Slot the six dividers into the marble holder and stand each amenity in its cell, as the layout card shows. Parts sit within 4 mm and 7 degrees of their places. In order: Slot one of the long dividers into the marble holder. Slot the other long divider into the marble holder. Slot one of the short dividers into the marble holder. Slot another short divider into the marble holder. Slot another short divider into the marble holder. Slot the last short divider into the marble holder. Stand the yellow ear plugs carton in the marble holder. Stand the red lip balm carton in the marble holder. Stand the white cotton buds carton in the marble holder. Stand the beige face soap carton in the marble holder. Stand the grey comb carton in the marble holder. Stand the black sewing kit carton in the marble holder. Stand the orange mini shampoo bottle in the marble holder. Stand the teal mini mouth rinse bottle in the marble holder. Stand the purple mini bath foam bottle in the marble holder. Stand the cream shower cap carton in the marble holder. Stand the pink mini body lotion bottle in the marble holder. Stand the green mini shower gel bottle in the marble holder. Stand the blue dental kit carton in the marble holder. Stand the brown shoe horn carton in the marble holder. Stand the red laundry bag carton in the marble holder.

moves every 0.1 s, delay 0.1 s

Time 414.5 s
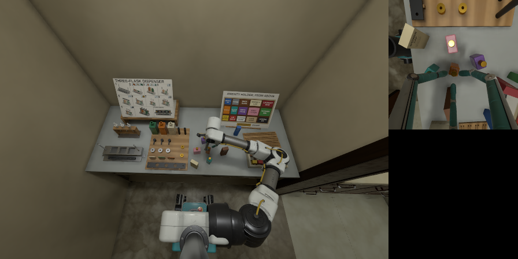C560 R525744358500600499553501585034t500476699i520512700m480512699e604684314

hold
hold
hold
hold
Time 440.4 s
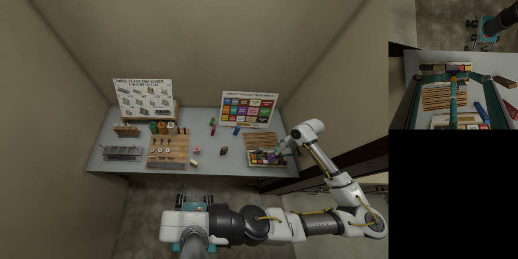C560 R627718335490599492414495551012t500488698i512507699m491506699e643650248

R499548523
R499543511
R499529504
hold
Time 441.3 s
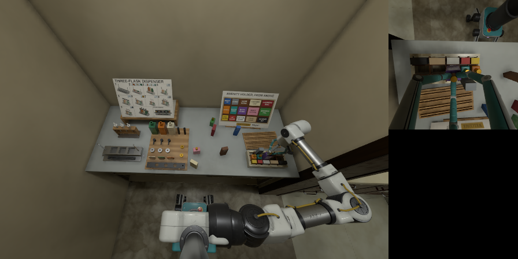C560 R628736343490599491415496552012t500488698i512507699m491506699e642656257

hold
R499500500499503501500
R500501500498505502500
R500502501498505502500
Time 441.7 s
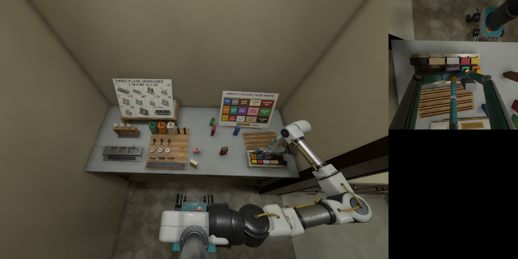C560 R628736343489599491415495553012t500488698i512507699m491506699e642656257

R500502500
R500502500
R500501500
R501501501
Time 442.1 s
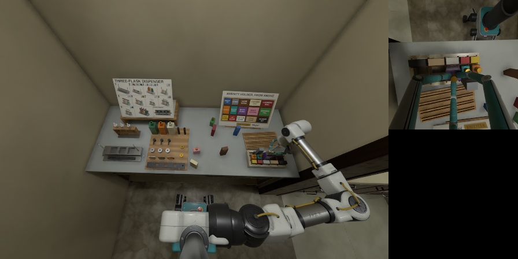C560 R628737343487599490418495557012t500488698i512507699m491506699e642657259

R501500502
R500501500501500499500
R498502498502500498500
R496504495504500497500
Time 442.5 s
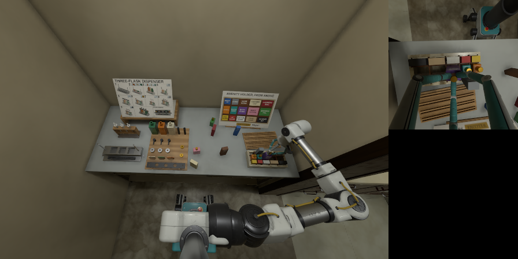C560 R629738344487599490418495557012t500488698i512507699m491506699e642657259

R494505493505500496500
R494506492506500496500
R493508492506500496500
R495512494505500497500t501516495m524488489
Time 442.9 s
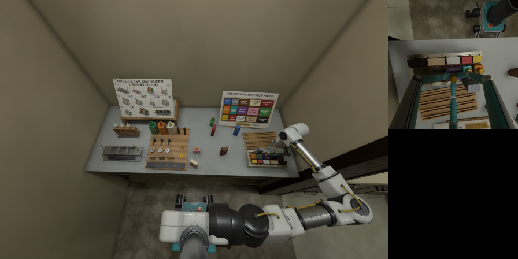C560 R628740343491599495418495556012t500488698i512507699m491506699e642656255

R496515496
R497516498
R498515498501500499500
hold
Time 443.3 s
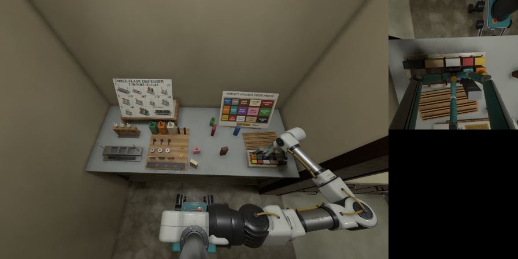C560 R627745342494600499417495556012t500488699i512507699m491506699e643655253

R499504498
hold
hold
Rt500495499i507504500m495503499
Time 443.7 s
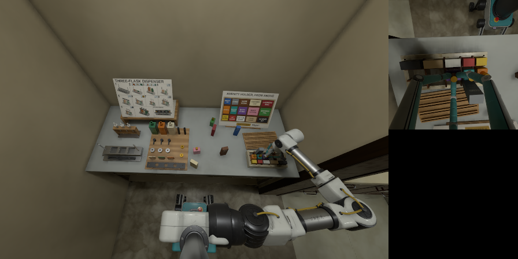C560 R627747342495600500417495556012t500488699i512507699m491506699e643656253

Rt500496498
Rt500496498i507504500m495502499
Rt500492500i503502500m492504500
Rt500488502i499499500m496502501
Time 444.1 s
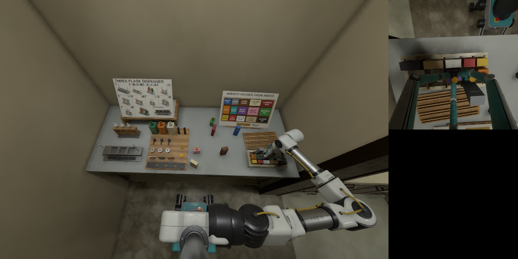C560 R627748342494600500417496556023t500485696i519511699m486509697e643656252

Rt500487503i498499501m498501502
Rt500490502m501499502
hold
hold
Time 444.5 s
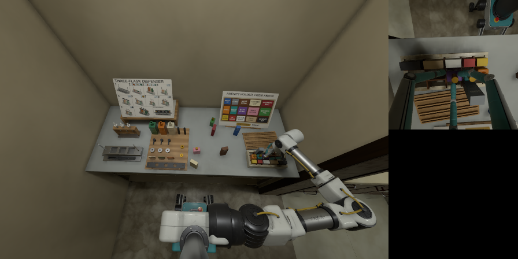C560 R627748342494600500417496556036t500469699i518510700m482511699e643656252

R499485499t500499500
R497470499500499500500
R490452499500497500500
R478444497500493500500
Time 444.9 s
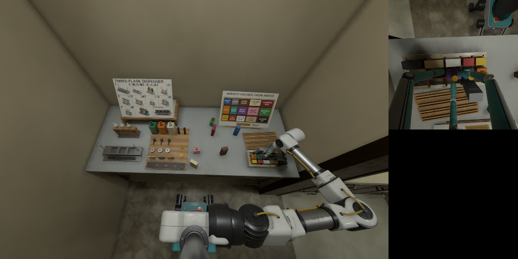C560 R627744342494600500417495556036t500467699i518510700m483510700e643655252

R457453495500487499500
R438468493501481499500
R422484491501475499500e499503516
R416493490501472499500e497506524
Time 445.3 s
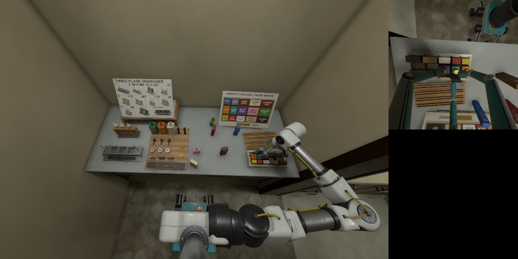C560 R616729341495600500411496545036t500467699i518510700m483510700e643653252

R413497490501469500500e495508531
R412499490501467500500e492511539
R412498490501465500500
R412499490501464499500
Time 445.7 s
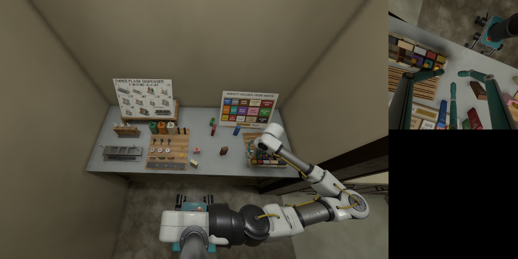C560 R588728338496600500401497513036t500467699i518510700m483510700e641656262

R412499489501463499500
R412499489501463499500
R412499489501464499500
R413499490501465500500e457516568
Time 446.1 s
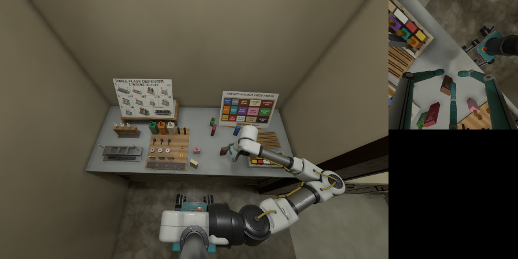C560 R559728335498600500404498471036t500467699i518510700m483510700e635663283

R412500490501466500500e450515568
R413501490501467500500e443512566
R413505489500469499500
R415510489500472499500
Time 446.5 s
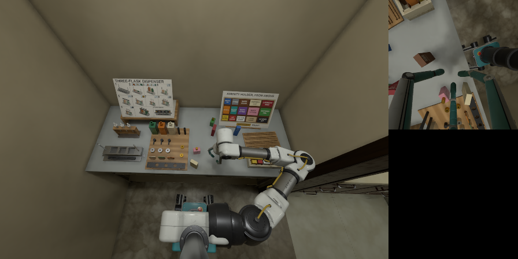C560 R531728332499600500423499436036t500467699i518510700m483510700e618668307

R419520490500477500500
R429529491500483500500
R450533493501490500500
R471531495501495501500
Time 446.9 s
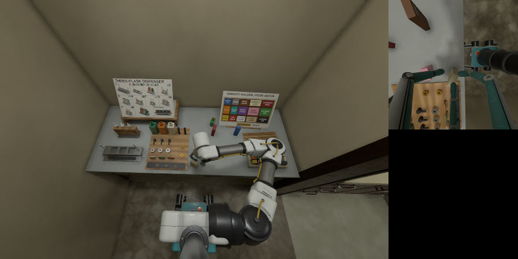C560 R505734329500600500445500417036t500467699i518510700m483510700e594675324

R488522497
hold
hold
R499500499
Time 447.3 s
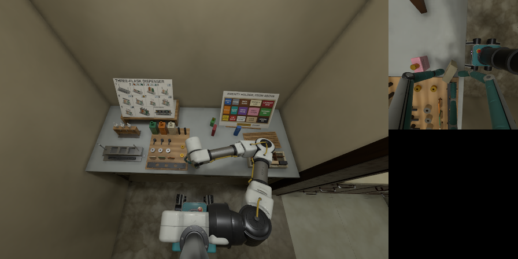C560 R498742328500600500448500414036t500467699i518510700m483510700e589680326

hold
hold
hold
R498507499500500499500
R497514499
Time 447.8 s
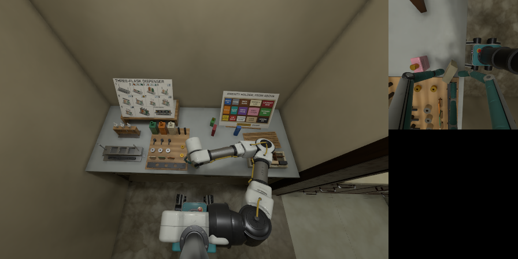C560 R498743328499600500448500414036t500467699i518510700m483510700e589680326

R497517499
R498514500
R499508499
R499504499500499500500
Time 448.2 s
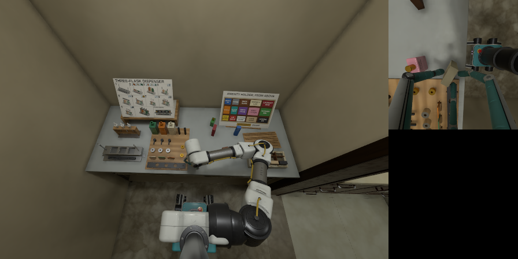C560 R497748328500600500448500414036t500467699i518510700m483510700e588683325

hold
hold
hold
Rt500508500i494496500m506496500
Ri494497501m506496501
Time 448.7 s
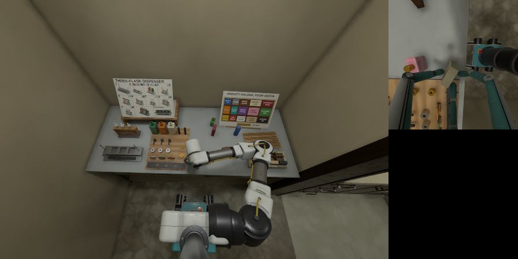C560 R497749328500600500449500414036t500467699i518510700m483510700e588684325

Rt500506500i494497500m506496500
Rt500503500i493496499m507496499
Rt500505500i492495499m508495499
Rt500507499i493495499m507495499
